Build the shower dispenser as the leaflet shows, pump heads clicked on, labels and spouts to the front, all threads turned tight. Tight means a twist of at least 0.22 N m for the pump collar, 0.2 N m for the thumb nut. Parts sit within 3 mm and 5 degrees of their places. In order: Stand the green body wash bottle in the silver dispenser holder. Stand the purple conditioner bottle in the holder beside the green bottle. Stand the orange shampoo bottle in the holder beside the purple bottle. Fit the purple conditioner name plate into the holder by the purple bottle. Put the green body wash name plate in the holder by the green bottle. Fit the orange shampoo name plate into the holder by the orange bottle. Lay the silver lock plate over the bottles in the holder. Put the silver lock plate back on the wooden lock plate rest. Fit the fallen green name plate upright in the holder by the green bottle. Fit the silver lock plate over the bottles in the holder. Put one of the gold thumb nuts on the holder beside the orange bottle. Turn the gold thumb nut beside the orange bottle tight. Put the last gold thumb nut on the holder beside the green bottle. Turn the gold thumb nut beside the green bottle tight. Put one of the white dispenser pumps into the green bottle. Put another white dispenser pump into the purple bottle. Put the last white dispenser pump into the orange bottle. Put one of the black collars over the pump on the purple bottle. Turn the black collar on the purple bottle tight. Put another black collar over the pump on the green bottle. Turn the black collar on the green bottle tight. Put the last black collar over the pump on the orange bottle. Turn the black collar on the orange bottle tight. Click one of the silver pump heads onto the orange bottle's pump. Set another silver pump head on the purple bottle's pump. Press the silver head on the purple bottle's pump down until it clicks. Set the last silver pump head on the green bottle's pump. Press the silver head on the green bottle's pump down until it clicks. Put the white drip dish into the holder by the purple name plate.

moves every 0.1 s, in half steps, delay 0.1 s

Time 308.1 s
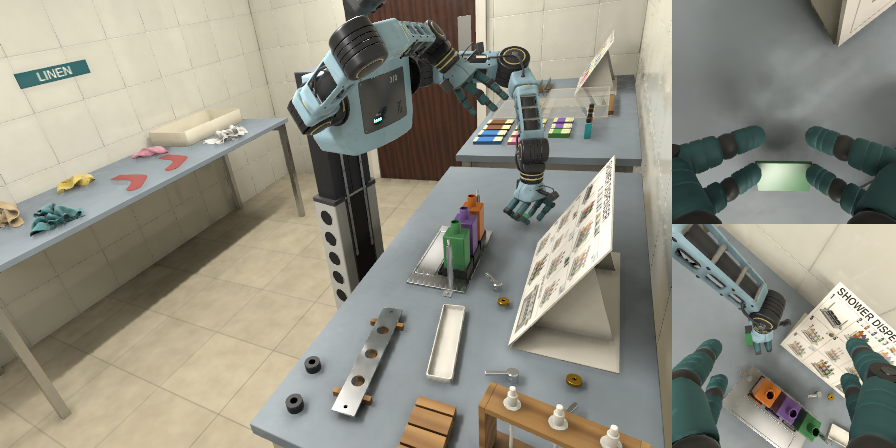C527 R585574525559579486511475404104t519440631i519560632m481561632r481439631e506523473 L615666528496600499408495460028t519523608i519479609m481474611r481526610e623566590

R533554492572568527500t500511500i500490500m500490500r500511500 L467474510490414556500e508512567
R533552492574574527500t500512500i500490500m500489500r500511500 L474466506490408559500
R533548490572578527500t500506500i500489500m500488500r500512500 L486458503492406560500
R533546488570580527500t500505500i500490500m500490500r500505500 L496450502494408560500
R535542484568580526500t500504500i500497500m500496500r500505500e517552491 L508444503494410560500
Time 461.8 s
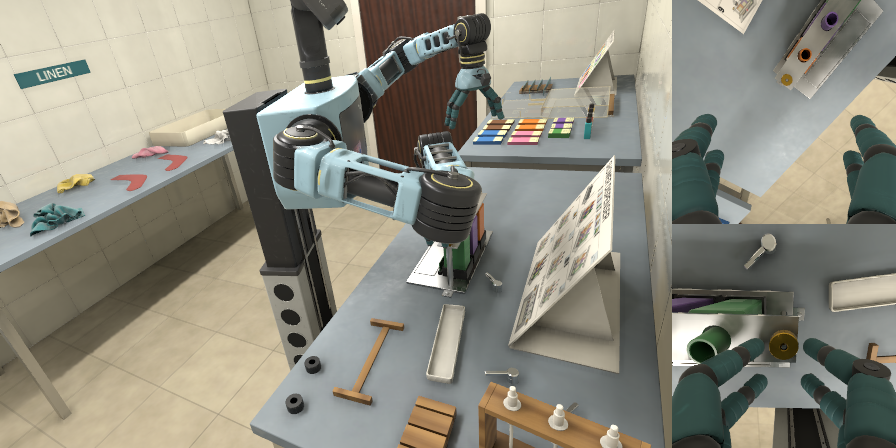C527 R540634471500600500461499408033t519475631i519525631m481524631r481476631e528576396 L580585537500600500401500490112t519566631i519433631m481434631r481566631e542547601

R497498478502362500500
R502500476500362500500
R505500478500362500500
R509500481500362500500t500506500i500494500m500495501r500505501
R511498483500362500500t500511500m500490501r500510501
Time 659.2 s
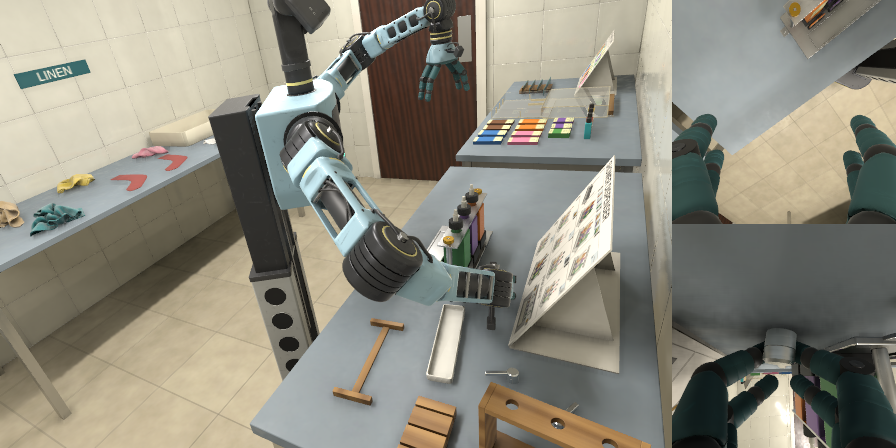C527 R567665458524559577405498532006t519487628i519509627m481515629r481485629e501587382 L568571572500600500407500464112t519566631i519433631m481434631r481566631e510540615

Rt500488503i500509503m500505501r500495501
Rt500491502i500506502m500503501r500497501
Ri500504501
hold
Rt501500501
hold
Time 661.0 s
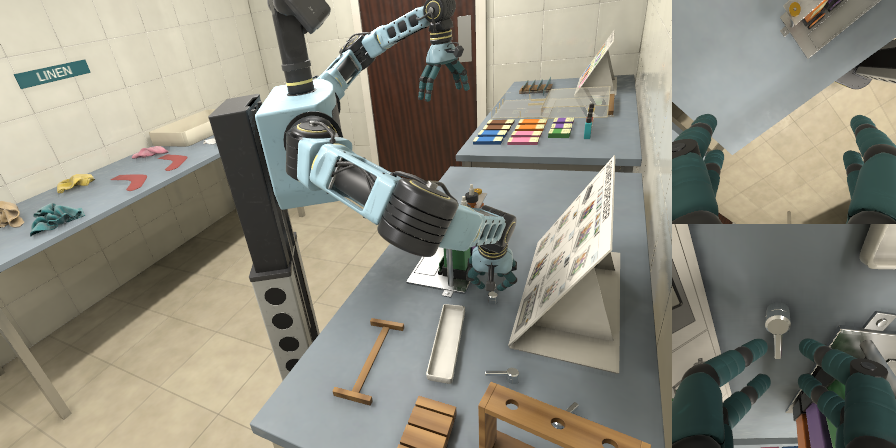C527 R566660458510593537406497533027t519478631i519521631m481521631r481479631e516573385 L568571572500600500407500464112t519566631i519433631m481434631r481566631e510540616

R504504498420502525500
R502508498424502525500
R500512500432502522500
R498514500443502520500
R496516500455500515500
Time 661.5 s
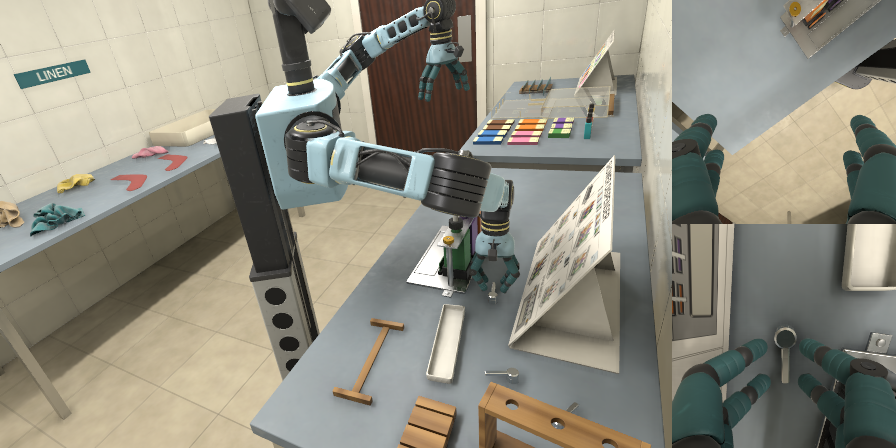C527 R567662456494599486407499536027t519478631i519521631m481521631r481479631e534571404 L568571572500600500407500464112t519566631i519433631m481434631r481566631e510540616

R494516500467500512500
hold
hold
R496502498496500502500
hold
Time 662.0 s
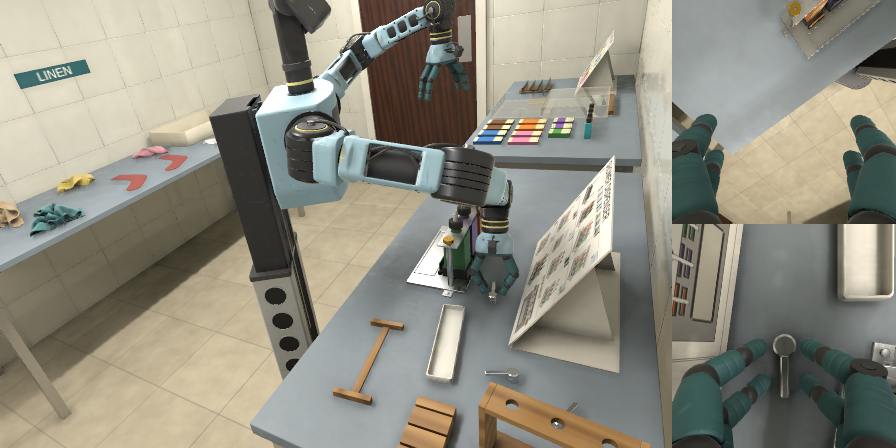C527 R567664456488594469407500537027t519478631i519521631m481521631r481479631e540573416 L568571573500600500407500464112t519566631i519433631m481434631r481566631e510540616

R498500500
hold
hold
Rt500505500i500496500m500496500r500504500
hold
Rt500505500m500496500r500504500
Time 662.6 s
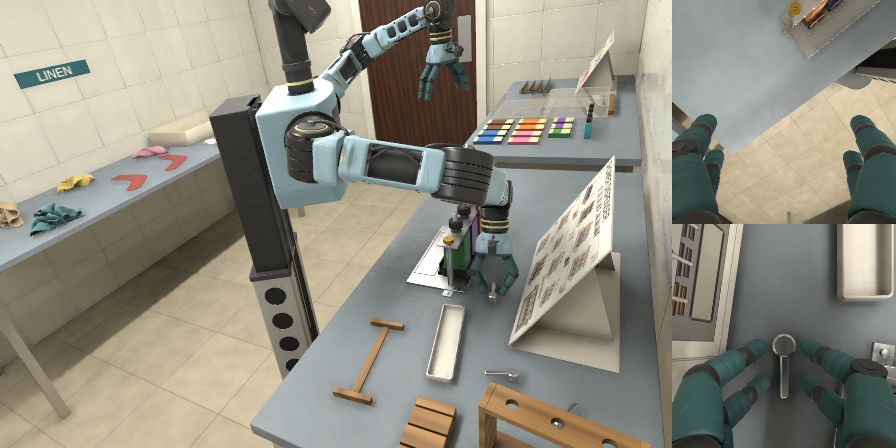C527 R567664456487594468407500536025t519479631i519520631m481521631r481480631e540574417 L568571573500600500407500464112t519566631i519433631m481434631r481566631e510540616

Rt500505500i500496500m500496500r500504500
Rt500505500i500496500m500496500r500504500
Rt500505500m500496500r500504500
Rt500505500i500496500m500496500r500504500
Rt500505500i500496500m500496500r500504500
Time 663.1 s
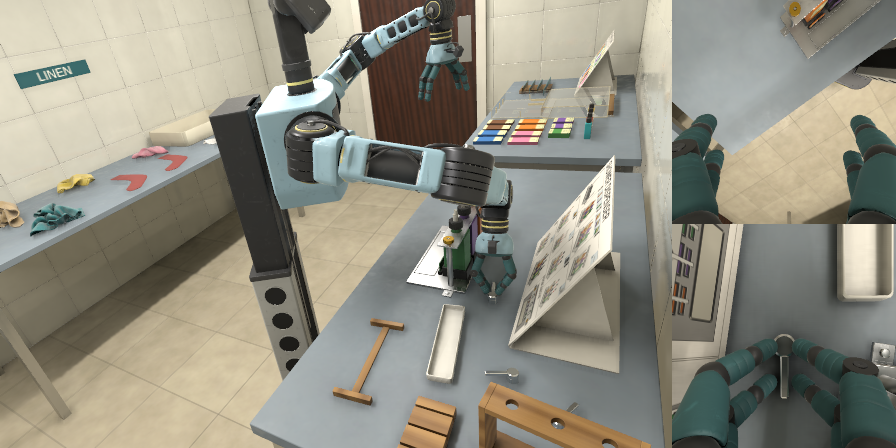C527 R567664456487594468407500536011t519488631i519514631m481514631r481486631e540574417 L568571573500600500407500464112t519566631i519433631m481434631r481566631e510540616

Rt500505500m500496500r500504500
Rt500505500i500496500m500496500r500504500
Rt500501500i500501500m500499500r500501500
Rt500505497i500492497m500492496r500508496
Rt500507497i500490496m500490496r500510496
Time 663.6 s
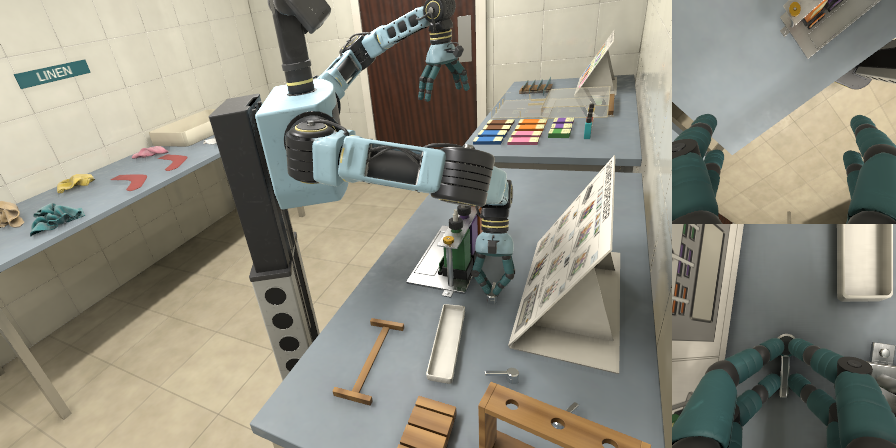C527 R567664456487594468407500536003t519493632i519512631m481511631r481489631e540574417 L568571573500600500407500464112t519566631i519433631m481434631r481566631e510540616

Rt500507497i500489496m500489496r500510496
R498500500t500505498i500491497m500491497r500509497
Rt500505498
hold
hold
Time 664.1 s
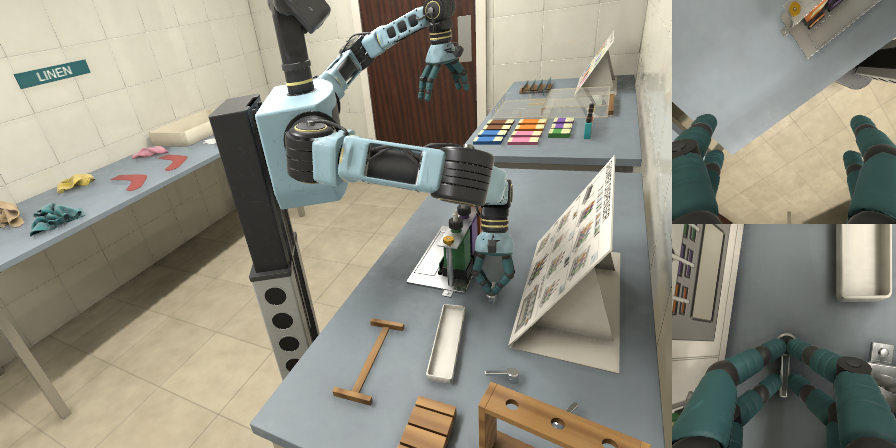C527 R567664456487594468407500536000t519494630i519510631m481510631r481490631e540573417 L568571573500600500407500464112t519566631i519433631m481434631r481566631e510540616

R498496498
R498490498i500490496m500489495r500510495
R498484498t500505498i500491496m500488495r500511495
R498478498t500506497i500490495m500487494r500512494e502486498
R498482500t500507497i500489495m500486494r500513494e500486496
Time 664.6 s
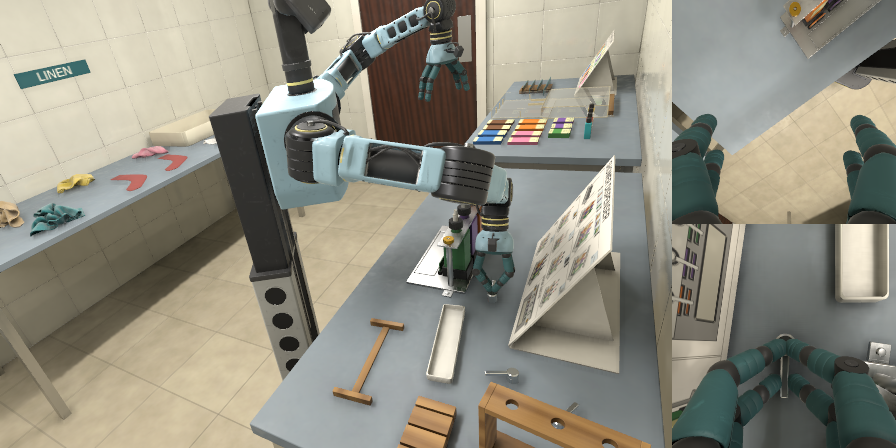C527 R567662456487594468407500536000t519496630i519508630m481510631r481491631e540573416 L568571573500600500407500464112t519566631i519433631m481434631r481566631e510540616

Ri500488495m500485493r500515493e502488500
Rt500508496i500487494m500483492r500516492
Rt500509495i500486493m500482491r500517491
Rt500507497i500489495m500485494r500514494
Rt500499500i500499499m500495498r500504498
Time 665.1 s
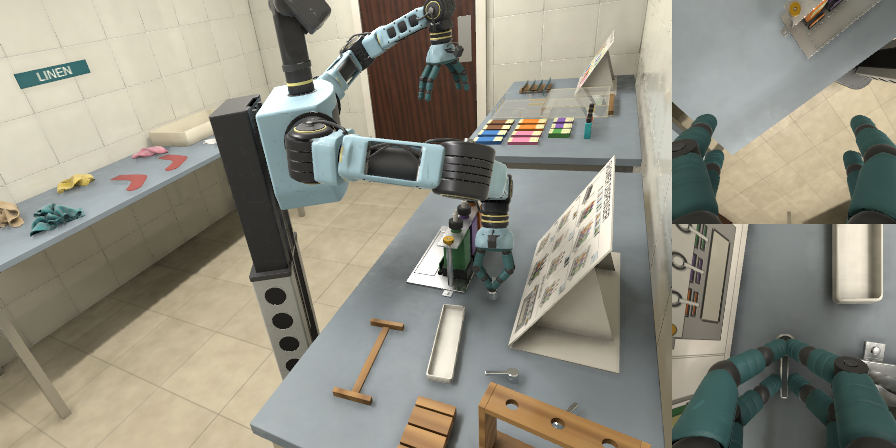C527 R567661456487594468407500536000t519497630i519508630m481510631r481491631e540571416 L568571573500600500407500464112t519566631i519433631m481434631r481566631e510541616

R496484498
R498456498i500499499r500505498
R498422502
R498392506500496500500
R497374520500486500500
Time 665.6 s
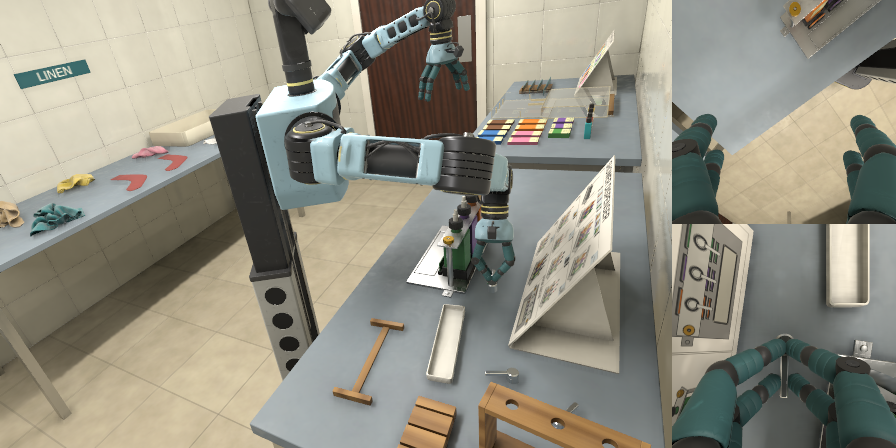C527 R567653456488594468407500536000t519495630i519509630m481510631r481490631e540568414 L568571572500600500407500464112t519566631i519433631m481434631r481566631e510541616

R496366538500474500500t500513493i500481490m500477488r500523488
R492370558500462502500t500517490i500475485m500472483r500528483
R491380580500450502500t500510495i500484492m500480490r500520490
R490392598498438500500t500503499i500495498m500490496r500510496
R489406612498428500500t500498501i500501500m500495498r500504499
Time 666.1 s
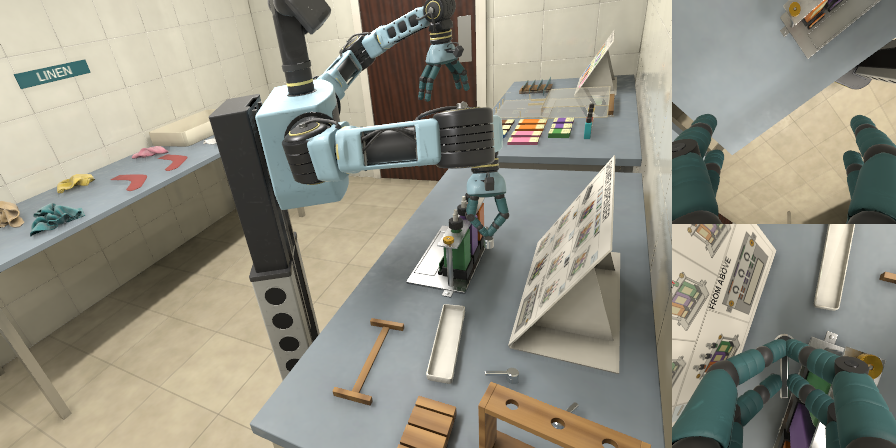C527 R566628466495594467401500514000t519496629i519507629m481509631r481491631e540556415 L568571572500600500407500464112t519566631i519433631m481434631r481566631e510541616

R488420622500420500500m500495498
R488432627500416500500r500505498
R486444631500414500500t500505497i500491496m500486494r500514494
R485454635500410500500t500517489i500474483m500469480r500531480
R485464637502408498500t500518488i500473481m500467478r500533478
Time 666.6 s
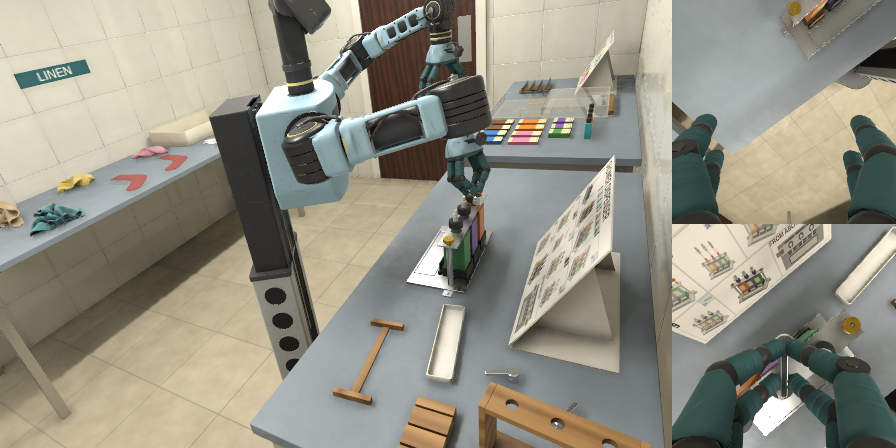C527 R565613492514594468409500459000t519495629i519507629m481510631r481491631e544549433 L568571573500600500407500464112t519566631i519433631m481434631r481566631e510541615

R487476637502408498500t500511494i500483490m500476486r500524486
R488490625502416498500t500504498i500492496m500485493r500515493
R489504604502430498500t500497501i500502501m500495498r500505498
R491512574502450498500t500497501i500503501m500496498r500504498
Rm500495498r500505498
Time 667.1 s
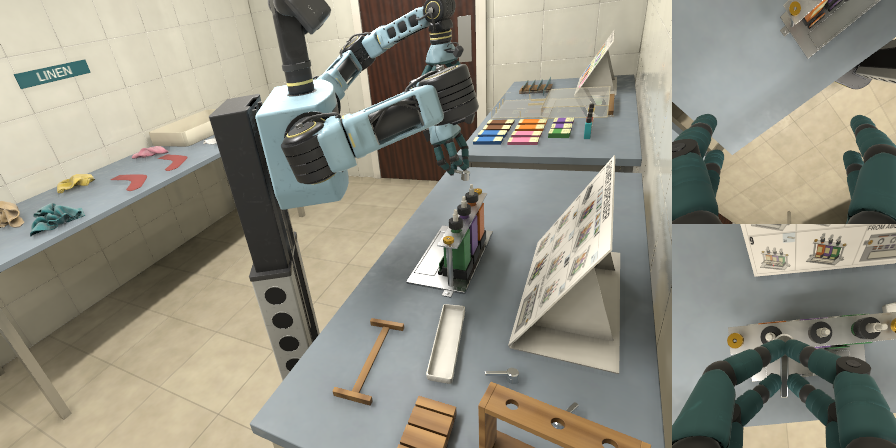C527 R563610518529594481446500416000t519494629i519508629m481510631r481490631e543547451 L568571573500600500407500464112t519566631i519433631m481434631r481566631e510541615

R497506516t500504498i500494497m500486494r500513494
R498500502502496500500t500517490i500475484m500469481r500531481
Rt500525482i500464470m500458466r500542466
Rt500519488i500472479m500464474r500536474
R498500498t500512493i500481487m500471482r500528482
R504504496498502496500t500506497i500489493m500479489r500520489
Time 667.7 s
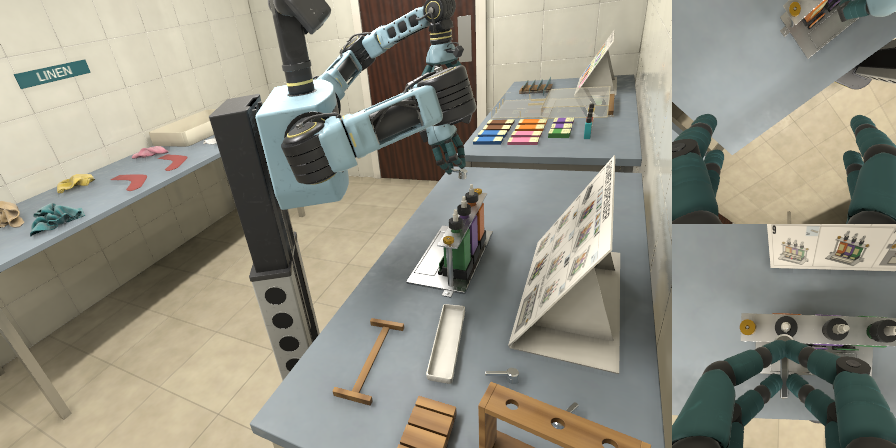C527 R563611521531594484453501412000t519497627i519506627m481509631r481492631e543548454 L568571573500600500407500464112t519566631i519433631m481434631r481566631e510541615

R515510489493504486500t500499500i500498499m500489495r500511495
R521516483491506479500t500494502i500505502m500496498r500504498
R519524483491506479500t500495502i500505502
R513524489493504486500m500495498
R506516492t500510495i500486492m500479489r500521489
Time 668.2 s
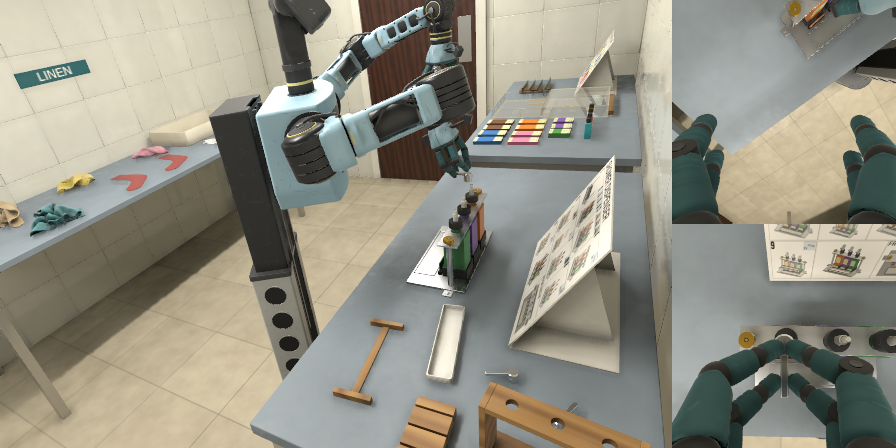C527 R566613519538590480451501413002t519492629i519510629m481510631r481490631e543548455 L568571573500600500407500464112t519566631i519433631m481434631r481566631e510541615

Rt500523486i500468477m500463474r500536474
Rt500528480i500462467m500456461r500544461
Rt500521486i500470477m500461469r500539469
Rt500515491i500477484m500467477r500533477
Rt500509495i500485491m500474485r500525485
Rt500503499i500494497m500483492r500517492
R496500498t500497502i500503502m500492497r500508497
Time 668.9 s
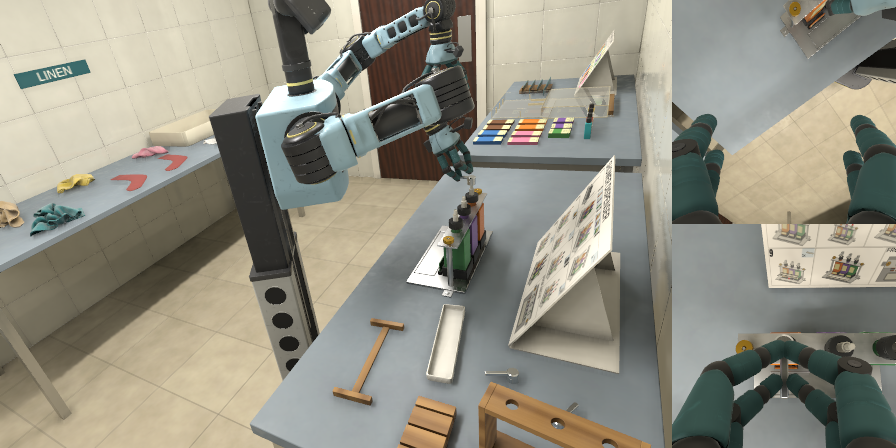C527 R567615519541588478450501413000t519496627i519506626m481509631r481491630e543548456 L568571573500600500407500464112t519566631i519433631m481434631r481566631e510541615

R496500496t500495503i500507503m500495498r500504499
Rt500496502m500495498r500505498
Rt500503499i500497499m500489495r500511495
Rt500517490i500476486m500471482r500529482
Rt500528481i500462470m500458465r500542465
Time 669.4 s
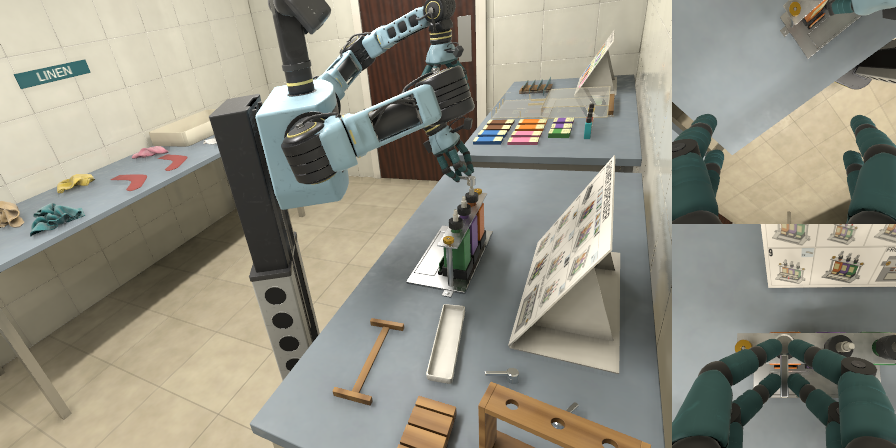C527 R567615518541588478450501413003t519492630i519511629m481510631r481490631e543548456 L568571573500600500407500464112t519566631i519433631m481434631r481566631e510541615

Ri500466471m500458464r500542464
Rt500517488i500474480m500464473r500536473
Rt500512493i500481487m500470481r500529481
Rt500506496i500490493m500478488r500521488
Rt500499500i500499499m500487494r500512494
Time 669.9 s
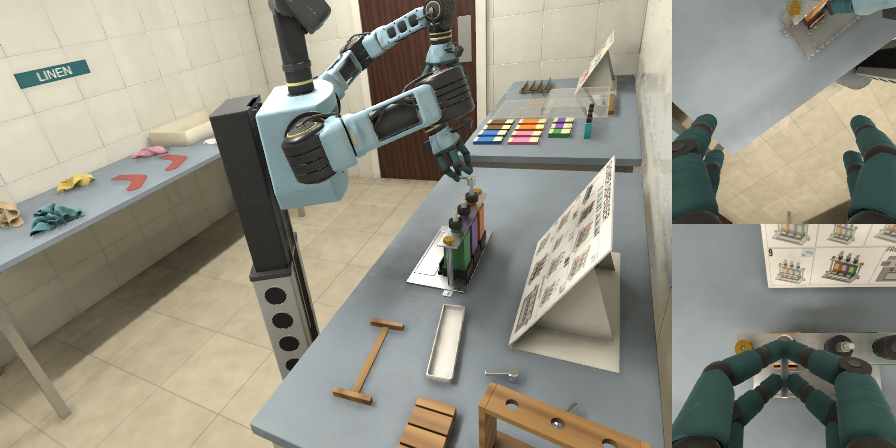C527 R567615518541588478450501413000t519496627i519506626m481509631r481492631e543548456 L568571573500600500407500464112t519566631i519433631m481434631r481566631e510541615

Rt500494503i500507503m500496499r500504499
Rm500495498
Rm500495498r500505498
Rt500511494i500484491m500477487r500523487
Rt500524484i500467476m500462472r500538472
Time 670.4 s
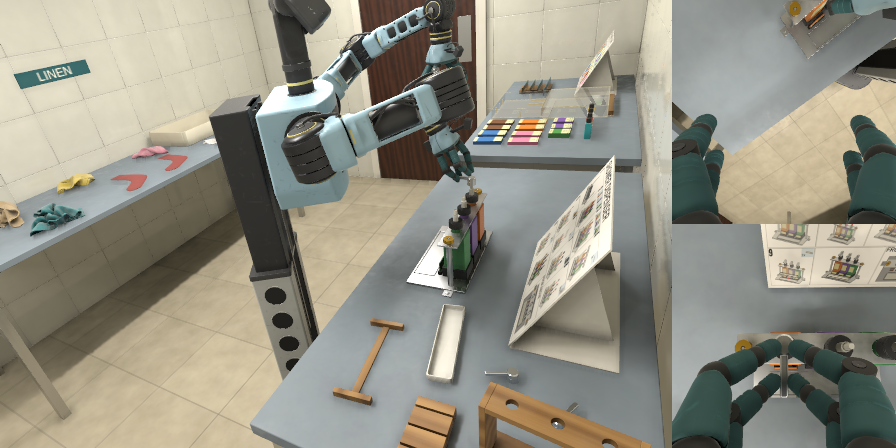C527 R567615518541588478450501413006t519490630i519512629m481510631r481490631e543548456 L568571573500600500407500464112t519566631i519433631m481434631r481566631e510541615

Rt500528480i500462467m500456461r500544461
Rt500520487i500471478m500461470r500539470
Rt499514492i500479486m500468478r500532478
Rt499508496i500487493m500475486r500525486
Rt500502499i500496498m500484492r500516492
Rt500496502i500505502m500493497r500507497
Rt500495503i500507503m500496498r500504498
Rm500495498r500505498
Rt500510495i500486493m500477488r500523488
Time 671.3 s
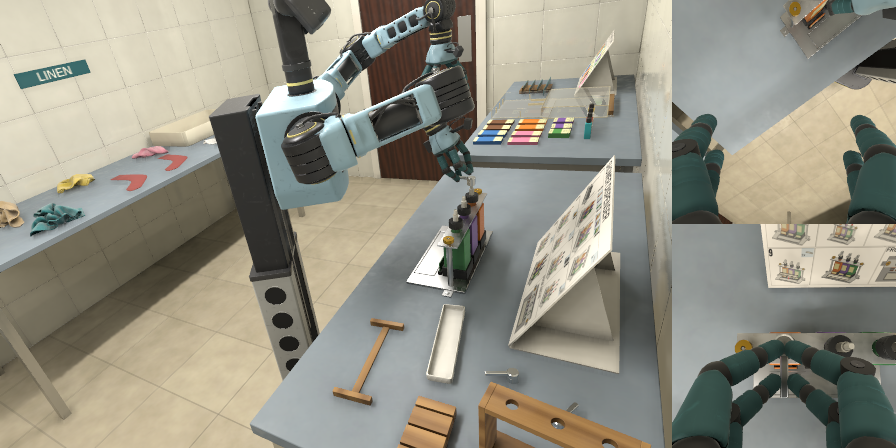C527 R567615518541588478450501413001t519492629i519509627m481510631r481490631e543548456 L568571573500600500407500464112t519566631i519433631m481434631r481566631e510541615

Rt500524485i500468477m500462473r500538473
Rt500528479i500462467m500456461r500544461
Rt500521486i500471477m500461469r500539469
Rt500515491i500478485m500467477r500533477
Rt500509495i500486492m500474485r500525485
Rt500503498i500495497m500483491r500517491
Rt500497502i500504502m500492497r500508497
Rt500494503i500508503m500496498r500504498
hold
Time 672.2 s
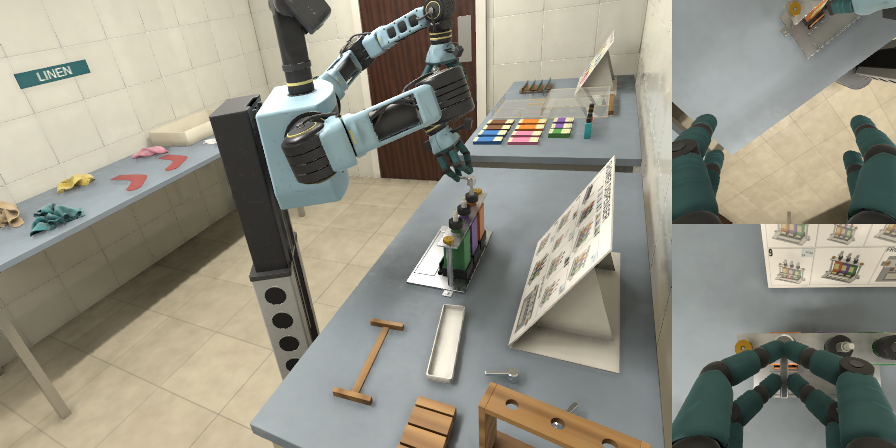C527 R567615518541588478450501413000t519494628i519507626m481510631r481491631e543548456 L568571573500600500407500464112t519566631i519433631m481434631r481566631e510541615

Rt500505498i500493498m500485493r500515493
Rt500520488i500473483m500468479r500532479
Rt500529479i500461467m500456462r500544462
Rt500522484i500469474m500459466r500541466
Rt500516490i500476483m500465475r500535475
Rt500510494i500484490m500472483r500528483
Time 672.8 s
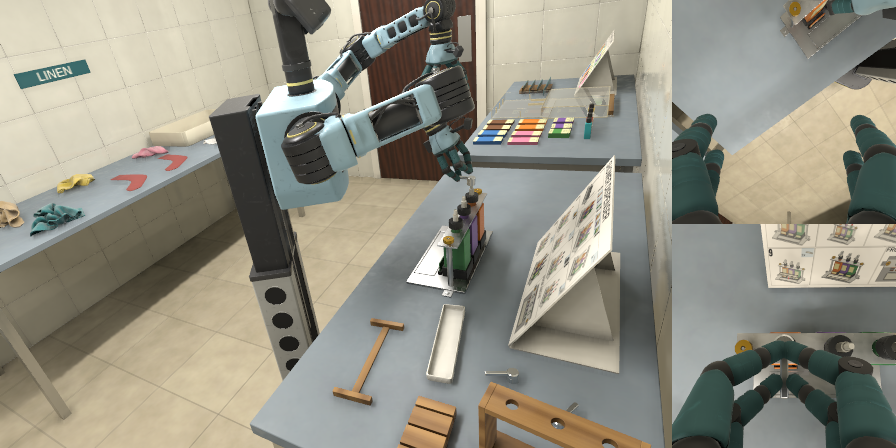C527 R567615518541588478450501413000t519496627i519505625m481509630r481492630e543548456 L568571573500600500407500464112t519566631i519433631m481434631r481566631e510541615

Rt500504498i500492496m500480490r500520490
Rt500498501i500502501m500489495r500511495
Rt500494503i500508503m500496498r500504498
hold
Rt500505498i500494498m500485493r500515493
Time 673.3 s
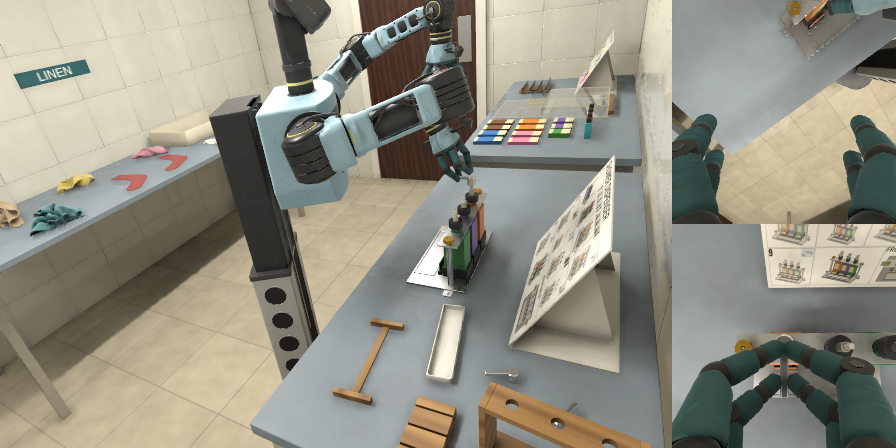C527 R567615518541588478450501413000t519492628i519508627m481510631r481490631e543548456 L568571573500600500407500464112t519566631i519433631m481434631r481566631e510541615

Rt500520489i500474484m500468479r500532479
Rt500529479i500461468m500456462r500544462
Rt500522484i500469474m500459466r500541466
Rt500516490i500476483m500465475r500535475
Rt500510494i500484490m500472483r500528483
Rt500504498i500492496m500480490r500520490
Rt500498501i500501500m500489495r500511495
R500502496502500502500t500494503i500508503m500496498r500504498
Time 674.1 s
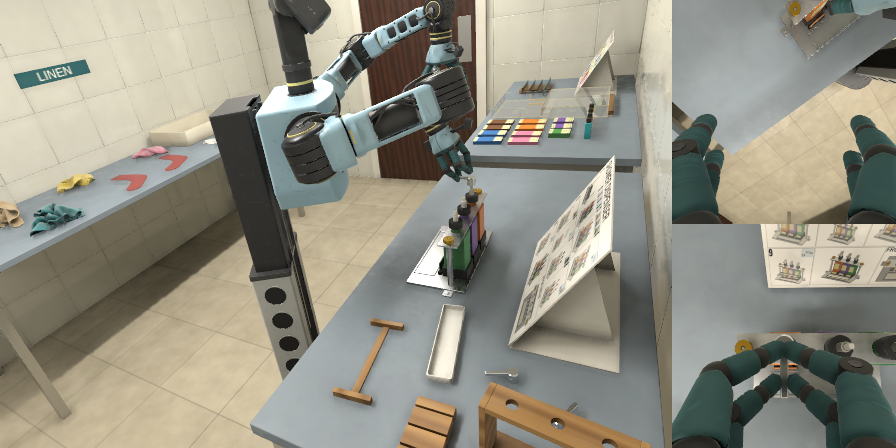C527 R567615518541588478450501413000t519495627i519506626m481509631r481491631e543548456 L568571573500600500407500464112t519566631i519433631m481434631r481566631e510541615

R500504496504500506500m500495498
R500506496507500512500t500503499i500497499m500487494r500513494
R500506496511500517500t500519490i500475485m500469481r500531481
R500508496513500521500t500529480i500462469m500457464r500543464
R500508496515500523500t500523483i500468473m500458465r500541465
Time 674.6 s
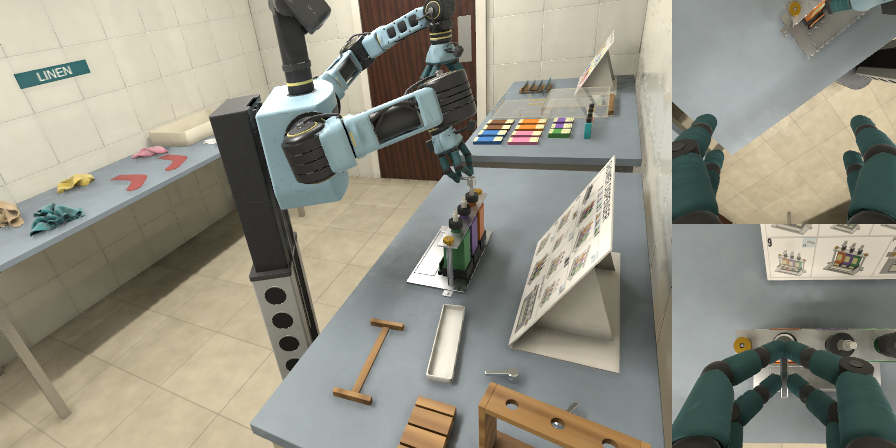C527 R567616518535592481450501413000t519496627i519506626m481509631r481491631e543549454 L568571573500600500407500464112t519566631i519433631m481434631r481566631e510541615

R500506498511500519500t500517489i500476482m500464474r500535474
Rt500511493i500483489m500471482r500528482
Rt500520486i500471477m500460468r500540468
Rt500524483i500466472m500457462r500543462
Rt500525483
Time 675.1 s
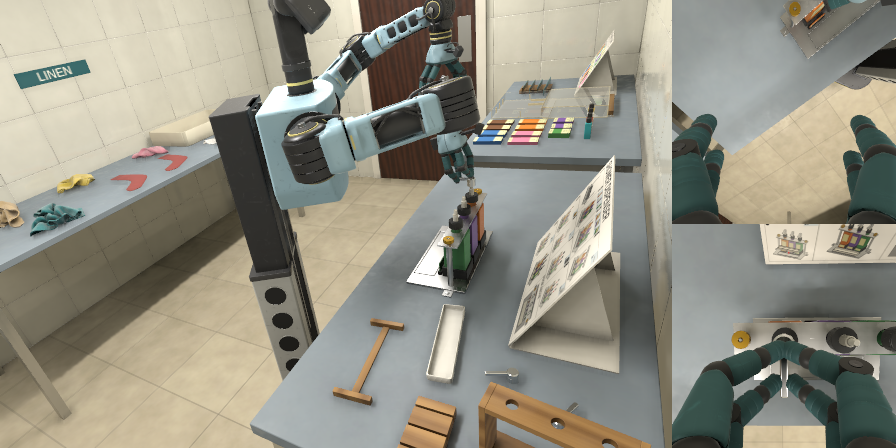C527 R567617518526596486450501413000t519496627i519505625m481509630r481492630e544552451 L568571573500600500407500464112t519566631i519433631m481434631r481566631e510541615

Ri500466472
R498502496502500502500t500526483i500465472
R500502496505500508500
R500506496507500512500i500464471
R500512496t500527482
R500516496505500508500
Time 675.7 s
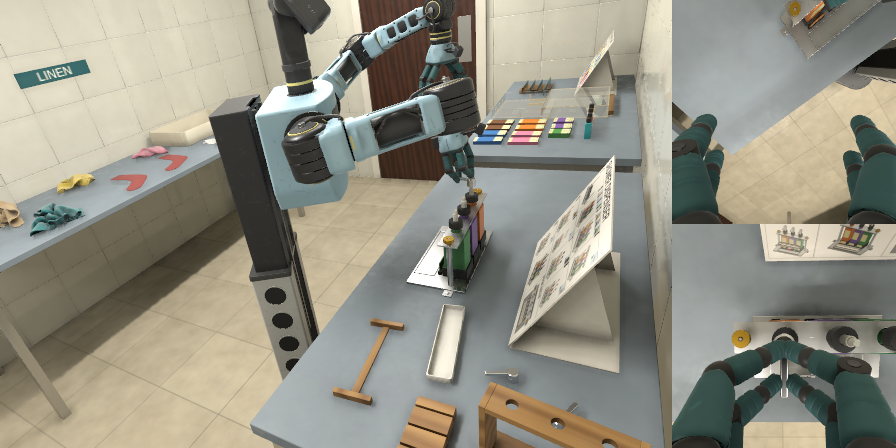C527 R567617518523597488450501413000t519496627i519505626m481509630r481492630e545552449 L568571573500600500407500464112t519566631i519433631m481434631r481566631e510541615

R498518496i500463469
R498520496t500527482i500462469
R498522496502500504500
R498522496
Rt500527481
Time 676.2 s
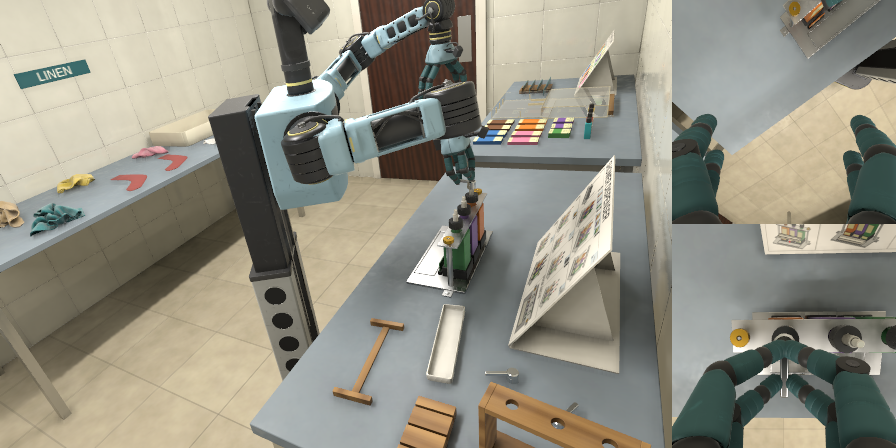C527 R568619518520598491450502413000t519497628i519505627m481509630r481492630e545554448 L568571573500600500407500464112t519566631i519433631m481434631r481566631e510541615

hold
hold
R498520496498500500500
R498524496496500496500
R498526496
R500528496
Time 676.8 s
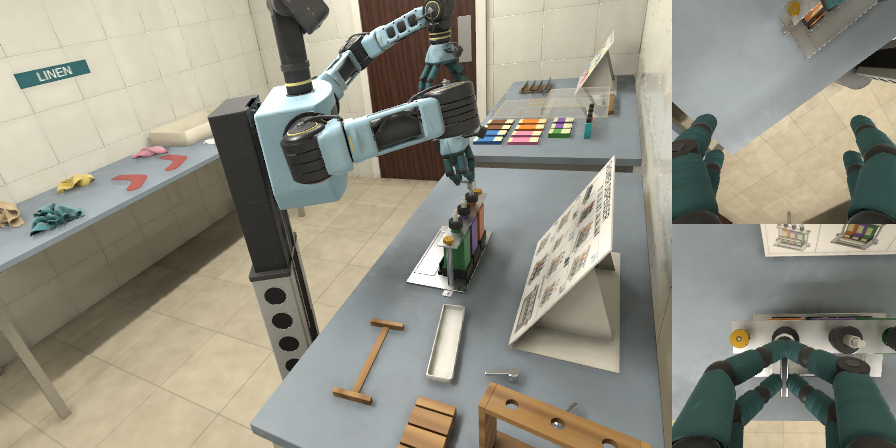C527 R567619518522597489450502413000t519497627i519505627m481509630r481492630e545554449 L568571573500600500407500464112t519566631i519433631m481434631r481566631e510541615

R500528496500500502500
hold
hold
hold
R500520494500500504500
R500512496500500502500
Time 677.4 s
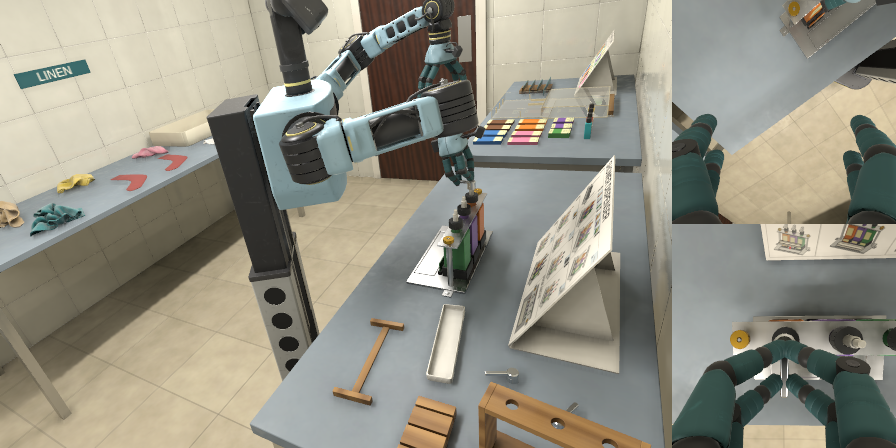C527 R567619518525596488450502413000t519497627i519505627m481509630r481492630e545553450 L567571573500600500407500464112t519566631i519433631m481434631r481566631e510541615

R500506496498500502500
R498500496e500494504
R496498496500500502500e500494504
R496498498e500496502
Ri500462468e500500500
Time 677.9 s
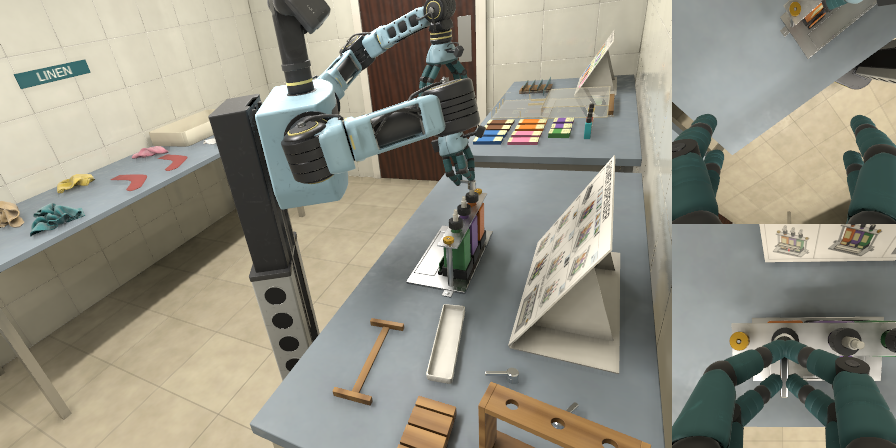C527 R568619518525596487450501413000t519496628i519505627m481509630r481492630e544552450 L568571573500600500407500464112t519566631i519433631m481434631r481566631e510540615

Rt500528481
hold
hold
Rt500525483i500465472m500460467r500540467
Rt500512493i500480488m500475484r500525484
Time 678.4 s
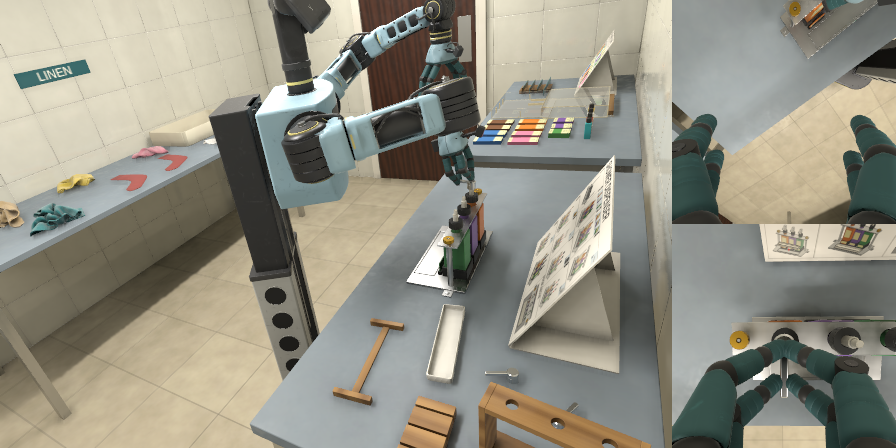C527 R567619518524596487450501413000t519496629i519505628m481509630r481492630e544552450 L568571573500600500407500464112t519566631i519433631m481434631r481566631e510540616

Rt500494501i500502501m500498498r500502498
Rt500488502i500510503m500507500r500493500
R498500498i500510503m500508501r500493500
Rt500491503i500510503m500508501r500493501
Rt500497501i500508502m500503500r500497500
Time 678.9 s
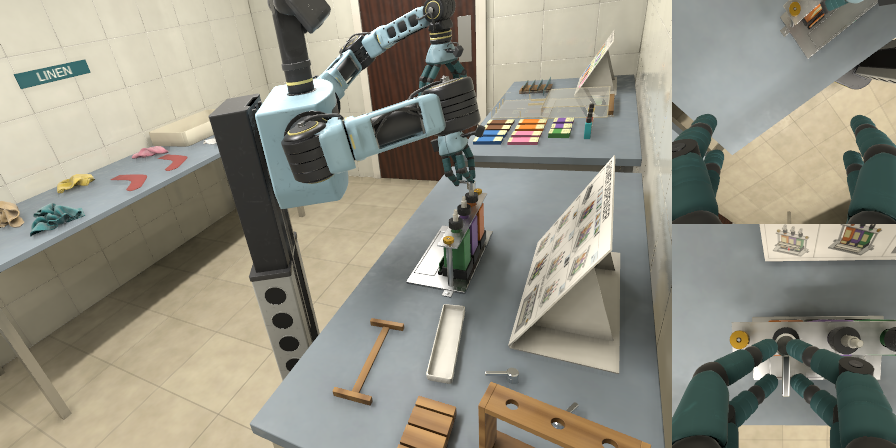C527 R567619518524596487450501413009t519486630i519511629m481515631r481485631e544552450 L568571573500600500407500464112t519566631i519433631m481434631r481566631e510540616

hold
Rt500497500i500505500m500503500r500497500
Ri500503500m500503500
Rt500497500
R498498498
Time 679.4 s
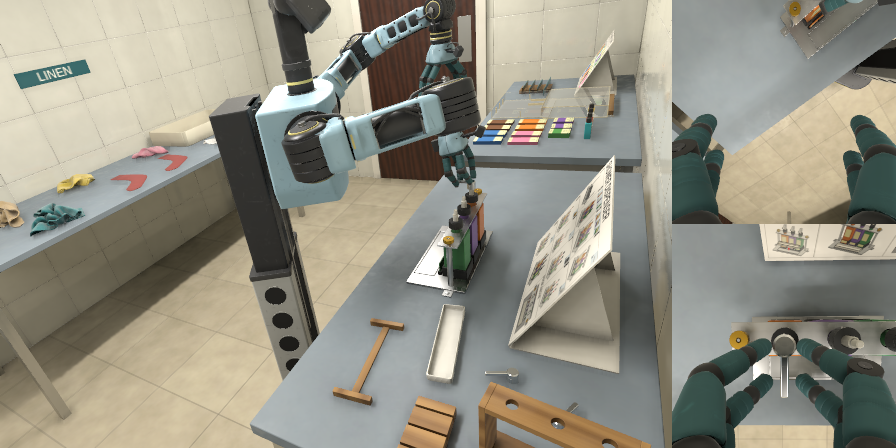C527 R567619518524596487450501413022t519481631i519519631m481519631r481481631e544552450 L568571573500600500407500464112t519566631i519433631m481434631r481566631e510540616

Rt500496500i500504500m500504500r500496500
hold
Ri500503500
hold
R498502498504500506500t500498500i500502500m500502500r500497500
R498506496511500519500i500502500r500498500
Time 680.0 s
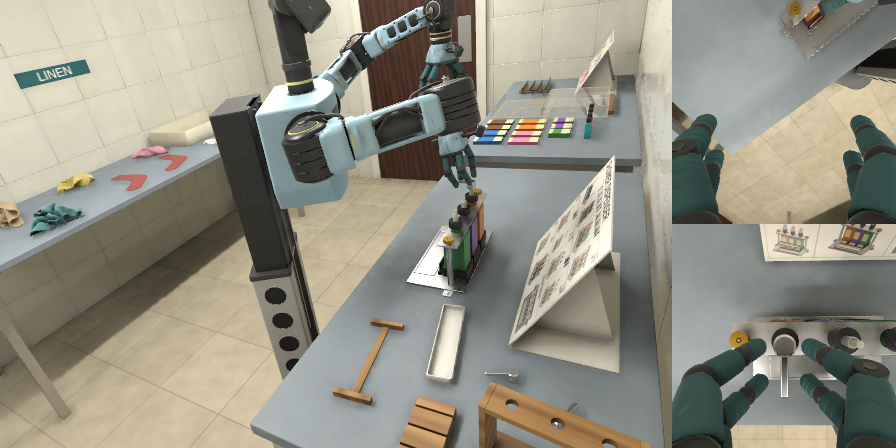C527 R567619518524596487450501413030t519477631i519523631m481523631r481477631e544552450 L568571573500600500407500464112t519566631i519433631m481434631r481566631e510540616

R500510496516500531500
R502512494522500539500
R502510496520500535500
R500506496514500525500
hold
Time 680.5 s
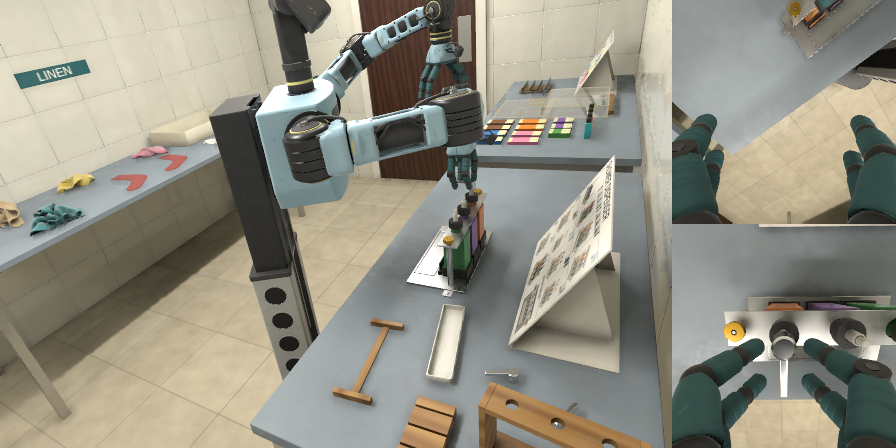C527 R567621518503600498450500413033t519475631i519525631m481525631r481475631e545557446 L568571572500600500407500464112t519566631i519433631m481434631r481566631e510540616

hold
hold
hold
Rt500507500i500494500m500494500r500506500
Rt500504499i500495499m500495499r500505499
Rt500515494i500478492m500478492r500522492
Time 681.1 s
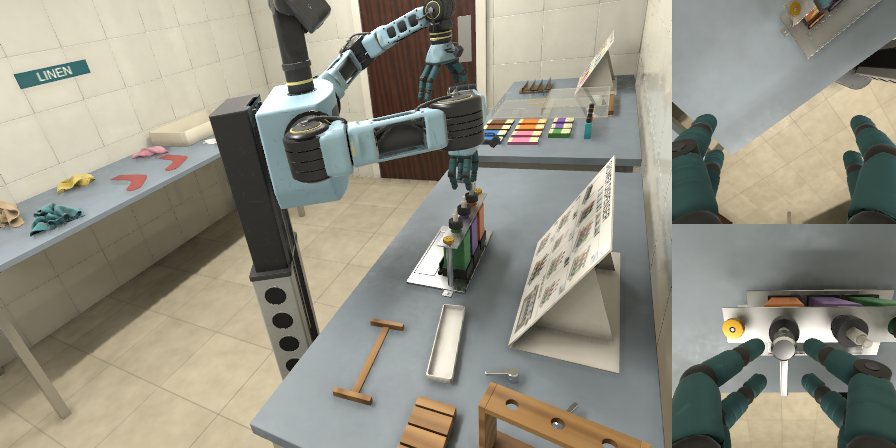C527 R567621518499600500450500413031t519477631i519524631m481524631r481476631e545558445 L568571573500600500407500464112t519566631i519433631m481434631r481566631e510540616

Rt500505500i500495500m500495500r500505500
Rt500497501i500503501m500499501r500502501
Rt500501500i500497499m500501501r500499501
Rt500515493i500476489m500480490r500520490
Rt500528485i500460474m500463475r500537475
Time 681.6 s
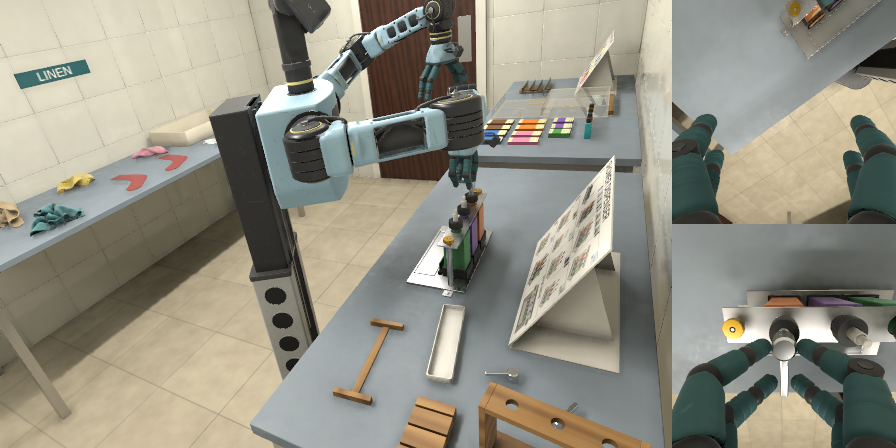C527 R567621518500600500450500413021t519481631i519518630m481514630r481486630e545558445 L568571573500600500407500464112t519566631i519433631m481434631r481566631e510540616

Rt500531482i500456468m500462470r500538470
R498498498
Rm500464471r500536471
R498496498
R498494498
hold
R498492498
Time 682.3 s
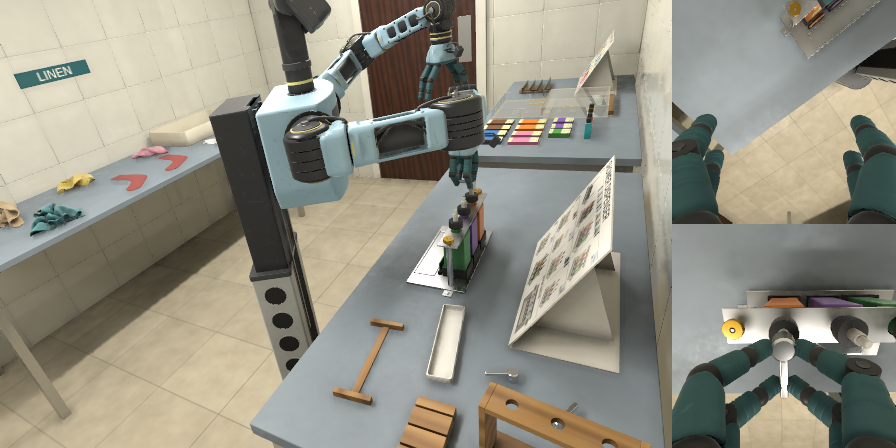C527 R567621518499600500450500413015t519484629i519515630m481509628r481491628e545558445 L568571573500600500407500464112t519566631i519433631m481434631r481566631e510540616

hold
hold
R498496498
R496498498t500523488i500465478m500471480r500529480
R496500498t500508497i500487495m500489495r500511495
Rt500499500i500501500m500501500r500499500
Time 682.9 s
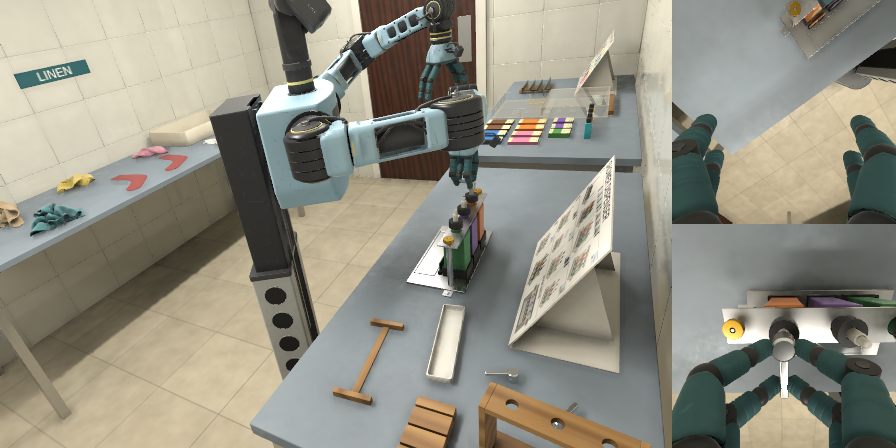C527 R567621518499600500450500413015t519484629i519515630m481509628r481491628e545558445 L568571573500600500407500464112t519566631i519433631m481434631r481566631e510540616

Rt500497500i500503500m500503500r500497500
R498500498t500496500i500504500m500504500r500496500
hold
Rm500504500r500496500
Rt500499501i500502501m500507502r500493502
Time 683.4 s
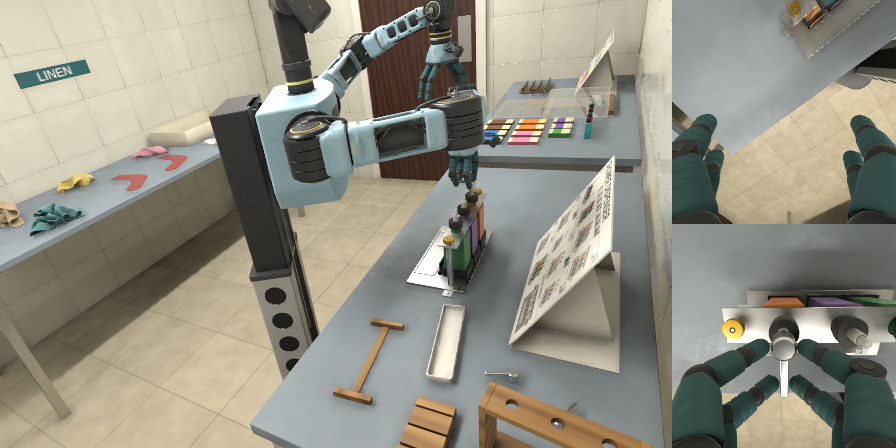C527 R567621518499600500450500413024t519480629i519520630m481513628r481487628e545558445 L568571573500600500407500464112t519566631i519433631m481434631r481566631e510540616

Rt500498501i500503501m500508502r500492502
Rt499498501m500507502r500493502
Rt499498501m500505501r500495501
hold
Ri500501500
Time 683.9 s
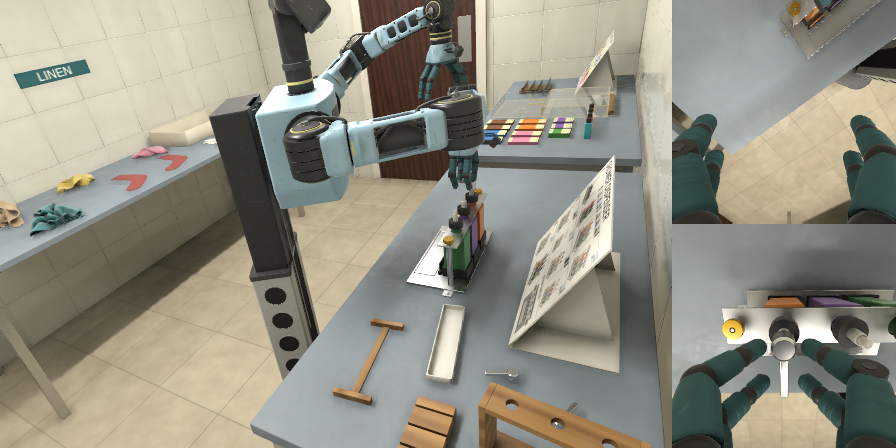C527 R567621518499600500450500413030t518477631i519523631m481522631r481478631e546559445 L568571573500600500407500464112t519566631i519433631m481434631r481566631e510540616

Rt500499500m500502500
Rr500499500
R498488496t500501500m500500501
R499468490500504498500
R498454468498512498500m500499500
R498450432496526496500i500499500
R498456398496540496500r500501500
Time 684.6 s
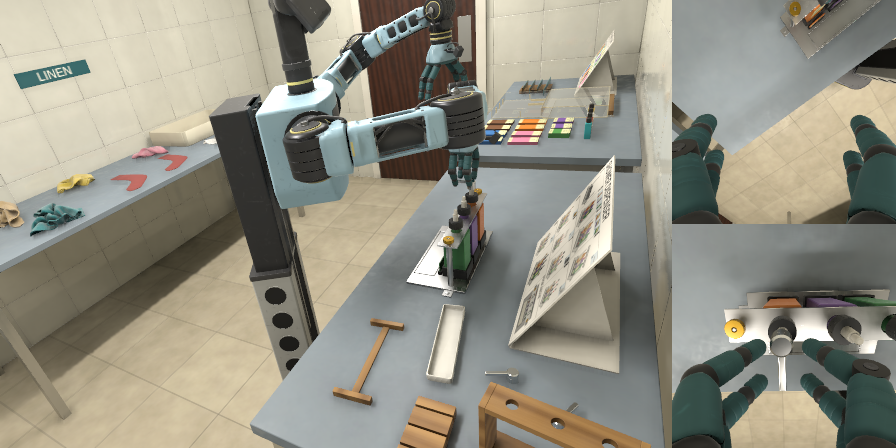C527 R567618517500600500448500414030t518477631i519524631m481523631r481476631e545557443 L568571573500600500407500464112t519566631i519433631m481434631r481566631e510540616

R498462370494550494500
R499468354492556494500
R500472346490560493500
R498478344490562495500
R498482342490562495500
